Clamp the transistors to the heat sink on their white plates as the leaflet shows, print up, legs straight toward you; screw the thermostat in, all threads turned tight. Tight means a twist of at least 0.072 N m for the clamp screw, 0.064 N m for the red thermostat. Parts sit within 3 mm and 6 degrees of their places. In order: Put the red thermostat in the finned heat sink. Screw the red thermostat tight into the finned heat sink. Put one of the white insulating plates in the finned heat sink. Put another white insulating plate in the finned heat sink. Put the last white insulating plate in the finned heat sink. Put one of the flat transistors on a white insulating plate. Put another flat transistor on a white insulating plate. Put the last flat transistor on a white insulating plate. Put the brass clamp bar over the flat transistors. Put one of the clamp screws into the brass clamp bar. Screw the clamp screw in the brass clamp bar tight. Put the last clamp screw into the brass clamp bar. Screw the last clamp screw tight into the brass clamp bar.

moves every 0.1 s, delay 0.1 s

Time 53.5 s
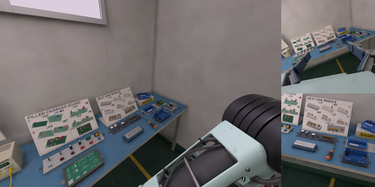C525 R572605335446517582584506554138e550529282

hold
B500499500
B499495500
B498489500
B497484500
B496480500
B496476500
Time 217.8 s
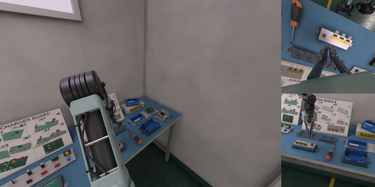C525 R449653384499600499499499400008e462527317

R501502487500457499500
R500502488500458500500
R500502489500461500500
R500502490500462500500
R500502491500464500500
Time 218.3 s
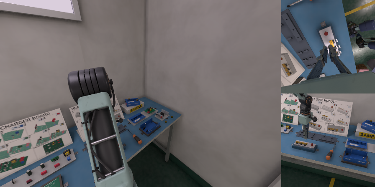C525 R449654377500600499576499435008e468524316

R500502492500466500500
R500503493500468500500
R500504494500471500500
R500504496500473500500
R500504497500476500500
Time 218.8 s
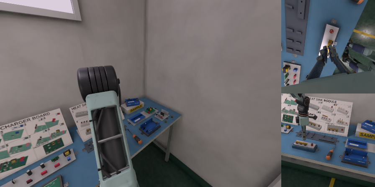C525 R448656373501600499599499483008e473523317

R501503498500484500500
R500503499500492500500
R500502500500497500500
hold
hold
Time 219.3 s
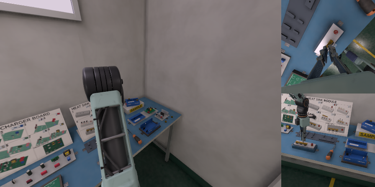C525 R449657373501600499600499505008e474523318

hold
R499501500
hold
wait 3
R501500500
R501501501
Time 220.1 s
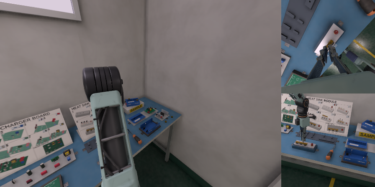C525 R449658373501600499600499505008e474524318

hold
hold
hold
R500500499501499500500
R500501499
R500502500
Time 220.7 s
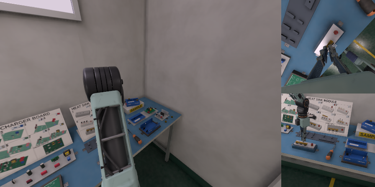C525 R449658373501600500600499505008e474523318

R501503500
R501503500
R500504500
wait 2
R500501500
R501499500
hold
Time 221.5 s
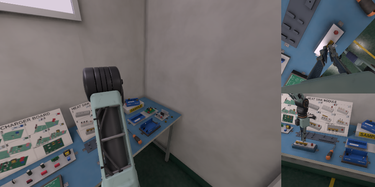C525 R449658373501600500600499506008e474524318

R500499500
R500499500
hold
hold
hold
hold
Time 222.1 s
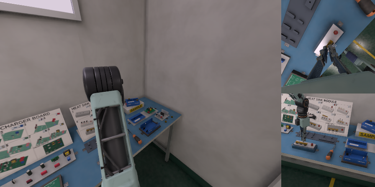C525 R449658373501600500600499506008e474523318

hold
R500501499500501500500
R500502499
R500503500
hold
R500503500
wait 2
R500501500
R500499500
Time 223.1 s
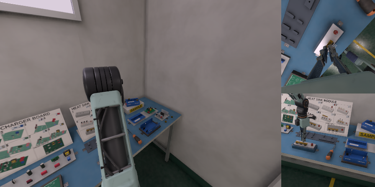C525 R449658373501600500600499505008e474524318

hold
R500499499
R500501499
R500502500
R500503500
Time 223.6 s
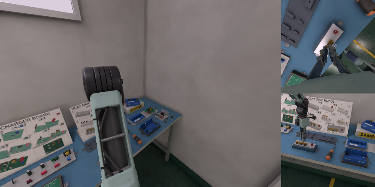C525 R449658373501600500600499505008e474523318

R500503500
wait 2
R500501500
R500499500
R500499501
R500499502
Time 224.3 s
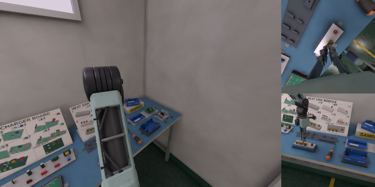C525 R449658373501600500600499505008e474523318

R500501502
R500503501
hold
R500502500
hold
